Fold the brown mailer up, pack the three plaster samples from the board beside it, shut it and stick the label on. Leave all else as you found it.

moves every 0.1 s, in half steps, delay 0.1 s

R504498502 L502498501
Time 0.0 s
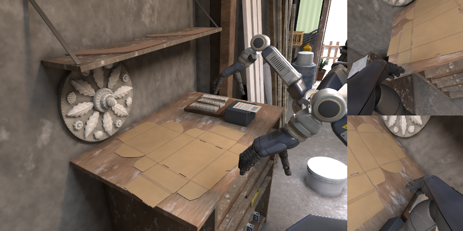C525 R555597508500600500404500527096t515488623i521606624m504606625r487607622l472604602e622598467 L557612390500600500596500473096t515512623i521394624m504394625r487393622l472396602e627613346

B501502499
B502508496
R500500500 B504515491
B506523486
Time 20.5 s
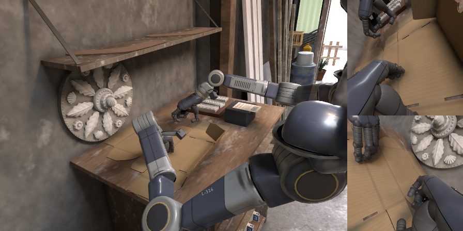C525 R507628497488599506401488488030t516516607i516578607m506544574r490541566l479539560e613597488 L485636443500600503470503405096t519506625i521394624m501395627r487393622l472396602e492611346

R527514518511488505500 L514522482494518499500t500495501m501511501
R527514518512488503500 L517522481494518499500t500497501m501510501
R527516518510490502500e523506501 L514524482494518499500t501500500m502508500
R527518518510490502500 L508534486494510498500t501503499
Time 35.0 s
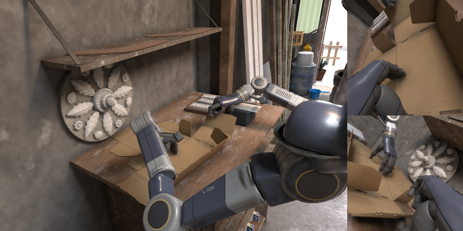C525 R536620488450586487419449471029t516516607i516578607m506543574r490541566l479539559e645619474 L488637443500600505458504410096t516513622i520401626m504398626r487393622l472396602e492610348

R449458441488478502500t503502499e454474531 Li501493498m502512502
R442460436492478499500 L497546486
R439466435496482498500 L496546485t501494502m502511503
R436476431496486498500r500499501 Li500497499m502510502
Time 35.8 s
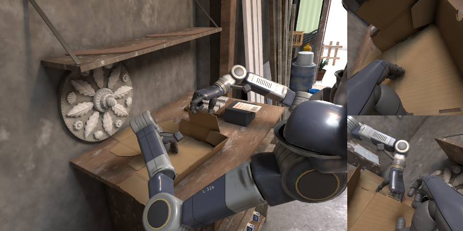C525 R515603463459588475426452453027t519519606i516578607m506544575r490539566l479539560e622604486 L487637443499600504458503409096t517511623i521396625m505395626r487393622l472396602e491610348

R480438476510504482500t500499499m500500499 L496524483m501509502
R497468486509510484500t499498500m500501500 L493490480t500497501
R508488491508514486500t496497501 L490460472t499499501
R515490491507514488500t496497501e511458511 L489436460t499502501m500506501
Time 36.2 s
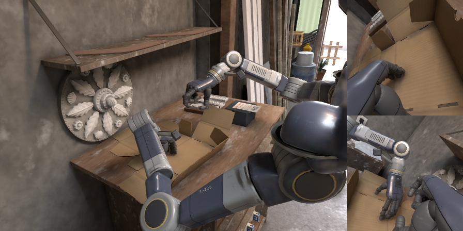C525 R513595459471594484417467456028t518517606i516578607m506544574r490540566l479539560e618590491 L485631439500600501458501409094t516509623i521396625m506404628r487393622l472396602e490608347

R517490490507512488500 L490434448t499503500m499493499
R515494489507512488500 L485444439t499503500m498491498
R508498492504510491500 L485466454m499492498
R503500497 L493488480
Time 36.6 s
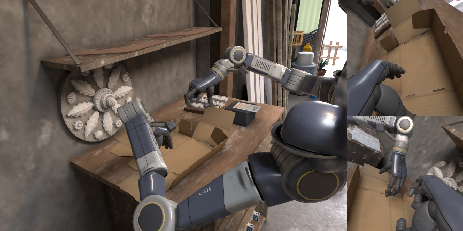C525 R516593458477597490411475462030t516516607i516578607m506544574r490540566l479539560e619582492 L482621428500600501458501409096t515512623i521396625m504395626r487393622l472396602e488604341

R501500498501502498500
R502500501 L502500501
hold
L503500499
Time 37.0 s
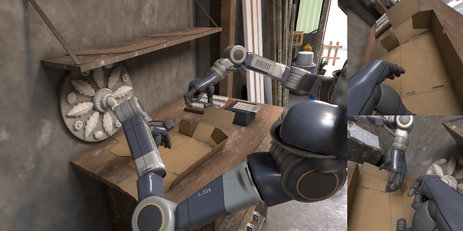C525 R516593458478597490411476463030t516516607i516578607m506544574r490540566l479539560e619582492 L482621428500600500458500409096t515512623i521396625m504394625r487393622l472396602e488604340

hold
R504500495 L503502499
R506500496
L503500497
Le496494498
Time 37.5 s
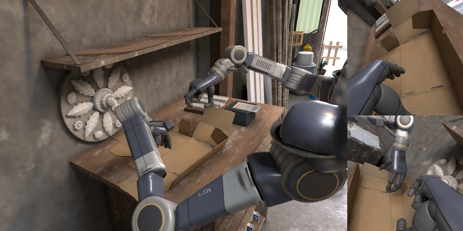C525 R517593458477597490411475463030t516516607i516578607m506544574r490540566l479539560e619582492 L482621428500600500458500409096t515512623i521396625m504394625r487393622l472396602e488604340

L503500499
hold
Rt500499502i499502504m500500502
Rt502493511i500510513m499503518r500499509l500499503
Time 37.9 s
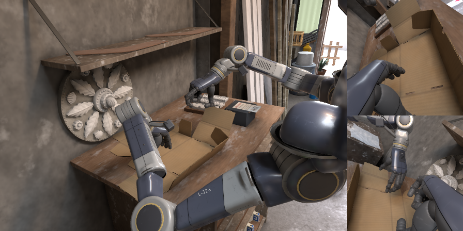C525 R517593458477597490411475462030t516516607i516579608m506544575r490540566l479539560e619582492 L482621428500600500458500409096t515512623i521396625m504394625r487393622l472396602e488604340

Rt501484516i502519517m498516538r498507535l501498520
Rt497477513i503520511m498548545r495538553l498517543
Rt499481505i505514503m499558530r495562542l493553542
Rt500489500r499551519l490562521
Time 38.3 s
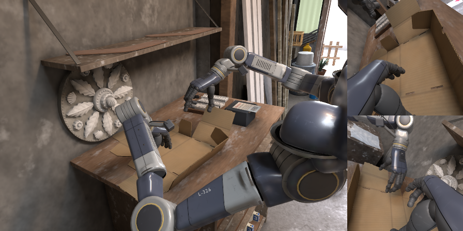C525 R517594458478597490411475462093t515491624i520604624m504595626r485586623l474572610e619582492 L482621428500600500458500409096t515512623i521396625m504394625r487393622l472396602e488604340

Rt500495499i502503500m500520501r502527502l495541500
Rr502513498l500515495
Rm500502500l501508496
hold
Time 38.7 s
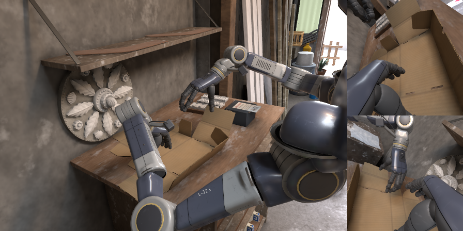C525 R517594458477597490411475462096t515488623i521604625m504606626r487606622l472602604e619582492 L482621428500600500458500409096t515512623i521396625m504394625r487393622l472396602e488604340

Rl500504498 Li499499500m500504500
Li498499499m500524497r500516501l500505502
Li496499499m500551479r500544492l502529507
Li495499499m501551460r502561465l506557491
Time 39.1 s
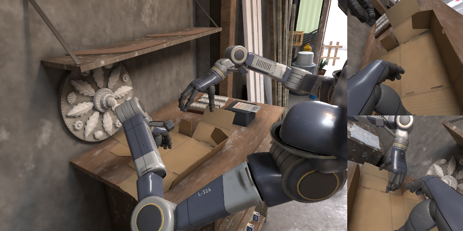C525 R517594458477597490411475462096t515488623i521604625m504606626r488606622l472604602e619582492 L482621428500600500458500409082t515512623i518395624m504435613r487427618l473416608e488604340

Lm502532457r503546448l507557463
Lm502512475r502520459l505532453
Lm501503491l501506470
Lm500502494l500500490
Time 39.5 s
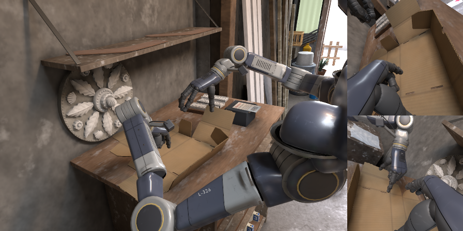C525 R517594458477597490411475462096t515488623i521604625m504606626r488606622l472604602e619582492 L482621428500600500458500409072t515512623i515394623m506456578r490461570l479461563e488604340

Lr500500498l500500498
Lr500500498l500500498
Lr500500498
R499506493501500498500t500505502i500494501m500495500r500494500l500496502 L501498494501496498500t500491501i500512502r500499498l500499498
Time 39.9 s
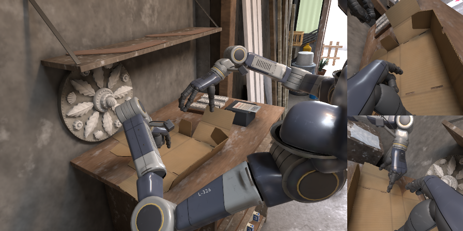C525 R517594458478597490411476463096t515488623i521604625m504606626r488606622l472604602e619582492 L482621428500600500458500409070t515511623i515395624m506457574r490461568l478461561e488604340

R489530480502504494500t500512502i500488501m500488500r500488500l500491505 L500496478505482498500r500499498
R479554467505506489500t500512501r500488500l500493504 L500494463510472496500t500492501i500509501
R476562459505508487500t500511500i500494498m500491499r500495500l500494503e464496493 L499492456513468495500t500494500i500504500
R474562459505510487500t500503501i500505500m500501500r500498500l501498501e462496492 L499492456513466495500t500496501i500504501
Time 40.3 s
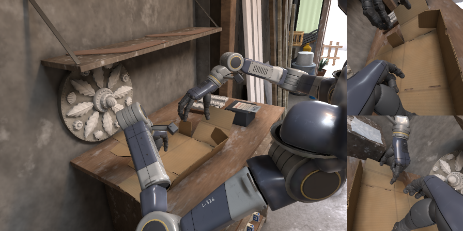C525 R513604452484599494408483466077t515500626i521591626m504594625r488594622l472595607e613582491 L482620422503600507475508403054t515501624i515407625m506457574r490460566l478461560e492610331

R475562461505508487500t500493499i500505500m500499500e456500490 L501492457511466494500t500499500i500501500
R476562464503508488500t500496498i500498499m500497500r500497500l500498501e453498489 L502494460511468494500t500496500i500504500
R476562466503508488500t500499499i500499499m500496500e453500487 L501492461511468494500t500490500i500510500m500500498r500500498l501500498
R478562465505508489500t500506499i500498499e451508481 L502492460513468495500t500499500i500499500m500500499r500500499l501500500
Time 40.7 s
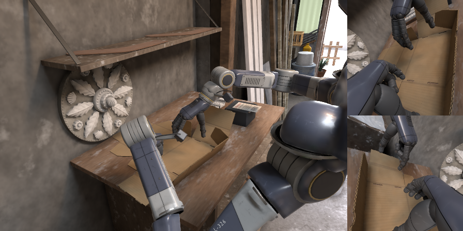C525 R506620443495600498404495472078t515499625i521593625m504591625r488592622l472593608e603581489 L481619412504598519504519402043t515494625i515415626m506457573r490460565l479461559e500618321

R485560468504508491500t500502499i500498500e460516481 L503492458513468495500m500500501r500500501
R496560474503506493500t500503500e477518488 L502494464511472494500r500500501
R506560481t500508501i500494501m500497500 L502496481
R513552486t500502500i500499500m500500499 L502498496500496500500
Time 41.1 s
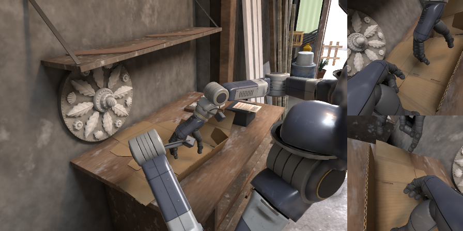C525 R505632438500600500403500475071t515503625i521590626m504590625r488591622l472593608e597585486 L481618406504596526520525405050t515498625i515409626m506457574r490460566l479461559e508625315

R520528484m500501500
R526506479
R529498478
R530500476t500499500
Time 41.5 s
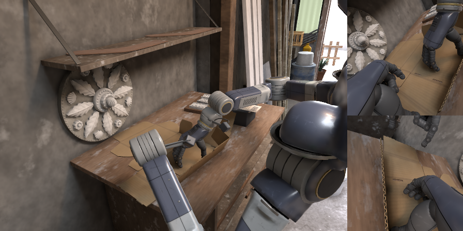C525 R511636434500600500403499475071t514504624i521590625m504591625r488591622l472593608e600588486 L481618407503597526521524405050t515498625i515409626m506457574r490460566l479461559e508624315

R527500477e506498502 L503498499
R526498489t501498500e511496505
R521494526500502500500e529494513
R517490562500504500500
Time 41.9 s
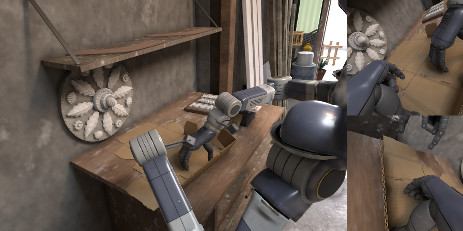C525 R515635436500600500403500476073t515503624i521590625m504591625r488591622l472593608e603588488 L481618406503597526521524405050t515498625i515409626m506457574r490460566l479461559e508624315

R517488577500504500500
R517490577500504500500
R521500574t500501500
R519510562e543504507
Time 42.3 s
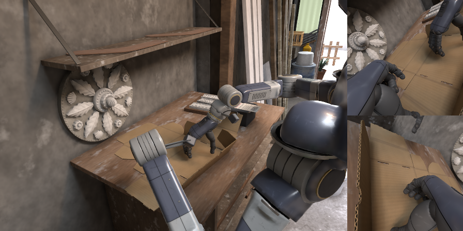C525 R519634452500600500402500479073t515503624i521590625m504591625r488591622l472593608e615588491 L481618407503597526521524405050t515498625i515409626m506457574r490460566l479461559e508624315

R512520533e525508502
R505530509e510516498
R502534501e502516496
R504544500t500501500
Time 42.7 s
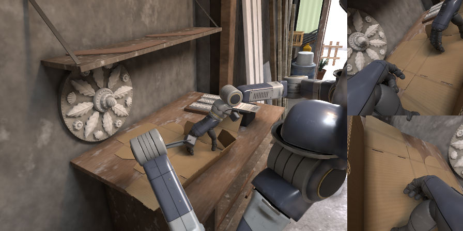C525 R520636455499600500402499479073t515501624i521590625m504590625r488591622l472593608e618589491 L482617406503597526521525405050t515498625i515409626m506457574r490460566l479461559e508624315

R504544500
Ri501501500
Rt501503501m500503501
Rt501504501
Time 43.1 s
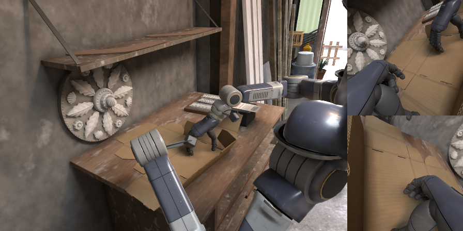C525 R519636455499600500402499479073t515500624i521589625m504589624r488591622l472593608e617589491 L482617406503597526521525405050t515498625i515409626m506457574r490460566l479461559e508624315

R508544501i501502500
Rt501505501m500504501
Rm500505502 L496500505
Rt501505501i501502501
Rt501506501m500505502
hold
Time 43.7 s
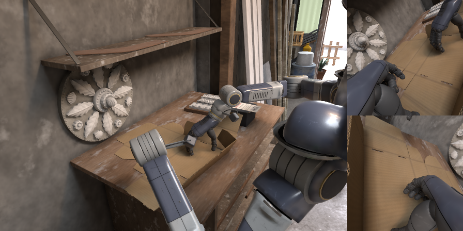C525 R520636455499600500402499479073t515501624i521590626m504590625r488591622l472593608e617589491 L481617406503597526521525405050t515498625i515409626m506457574r490460566l479461559e508624316

Ri501502500m500505502
Ri501502500
Rt500506502m499505502 L508510492503494499500
Rm499506502 L524522473512482498500
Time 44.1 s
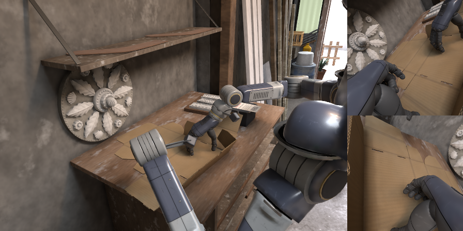C525 R520636455499600500402499479074t515501625i522592626m504589625r488591622l472593608e617589491 L483619405502596528524527407050t515498625i515409626m506457574r490460566l479461559e510626315

Rt500507501i500502499 L539530460516472498500
Rt500506500m500502500 L545532461518470499500e644578514
Rt501511500i499497500m500499500 L541528476514476497500e630560532
R506546502t501517500i499493501m500497500 L529518499507486499500e585534534
